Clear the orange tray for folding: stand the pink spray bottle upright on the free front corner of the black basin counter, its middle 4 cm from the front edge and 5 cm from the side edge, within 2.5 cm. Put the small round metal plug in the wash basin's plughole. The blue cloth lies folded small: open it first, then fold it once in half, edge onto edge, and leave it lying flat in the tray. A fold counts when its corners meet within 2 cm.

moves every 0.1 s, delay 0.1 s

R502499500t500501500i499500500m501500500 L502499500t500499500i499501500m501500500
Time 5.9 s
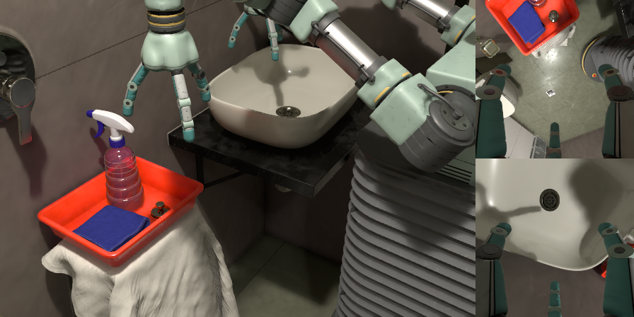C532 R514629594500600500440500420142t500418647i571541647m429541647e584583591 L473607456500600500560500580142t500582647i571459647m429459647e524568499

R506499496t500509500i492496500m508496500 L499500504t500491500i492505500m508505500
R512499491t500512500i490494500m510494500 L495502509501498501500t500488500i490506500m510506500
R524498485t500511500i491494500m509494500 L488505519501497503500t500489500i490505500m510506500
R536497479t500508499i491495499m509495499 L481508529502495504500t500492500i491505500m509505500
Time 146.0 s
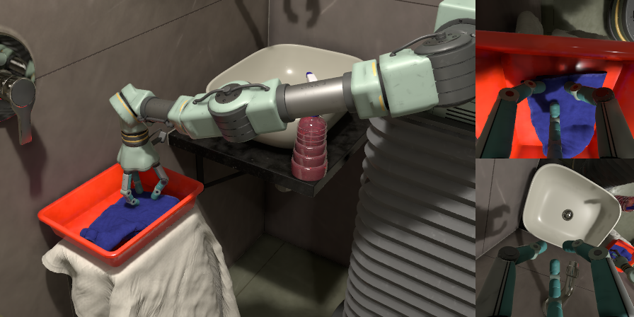C532 R538577616500600500440500420030t500477647i520512647m480512647e604539600 L442690508501600500600499498034t500525647i522487646m478487647e501614471

L508498498t500495500i496502500m504503500
L507497498t500495500i496502500m504503500
L506497498t500495500i496502500m504503500
L506498498t500495500i496503500m505502500
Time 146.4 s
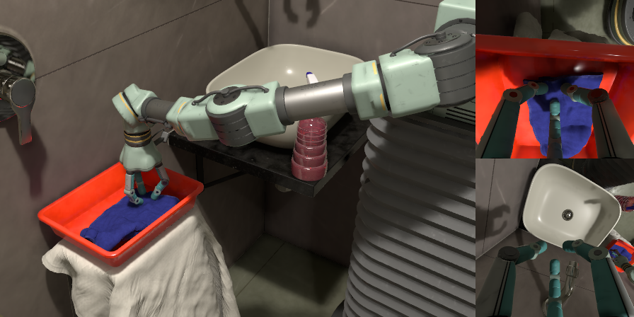C532 R538577616500600500440500420030t500477647i520512647m480512647e604539600 L444689508500600500600500498022t500518647i517490647m483490647e500614467

L506498499t500495500i496503500m505502500
L506498499t500495500i496503500m505503500
L505498498t500495500i496503500m505503500
L505498498t500495500i495503500m505503500
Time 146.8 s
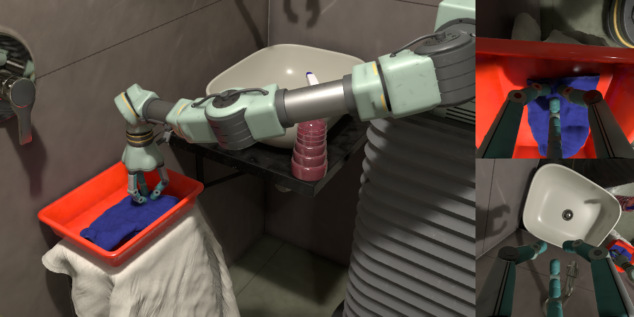C532 R538577616500600500440500420030t500477647i520512647m480512647e604539600 L445689507500600500600500498010t500512647i512493647m489493647e500615465

L505498499t500495500i495503500m505503500
Lt500494500i495503500m505503500
Lt500494499i494503499m506503499
L503498499t500493499i493504499m507504499
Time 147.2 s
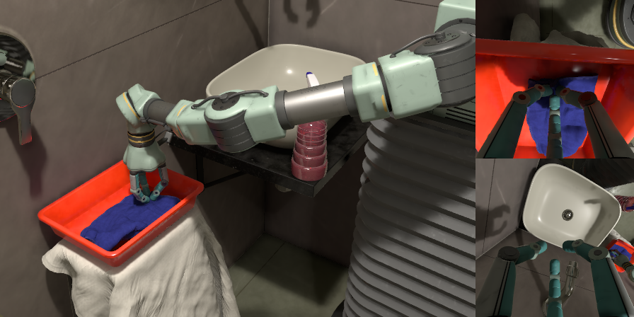C532 R538577616500600500440500420030t500477647i520512647m480512647e604539600 L446689507500600500600500498005t500509648i510494648m491494648e500615464

L504495499500501500500t500497498i497503498m507505498
L505492498500502500500t500489495i488508493m512508493
L507491498500503500500t500476486i472517479m527516479
L508492497500504500500t500466476i461523464m537522463
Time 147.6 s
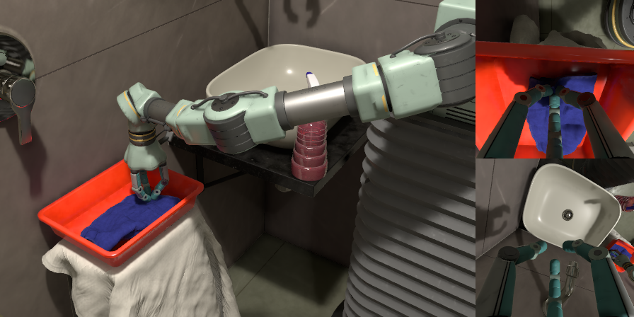C532 R538577616500600500440500420030t500477647i520512647m480512647e604539600 L447688507501600500600499496002t500508648i509494648m493495649e499615461

L510494497500504500500t500464473i459524459m540524458
L510496496500504500500
Li460524459
hold
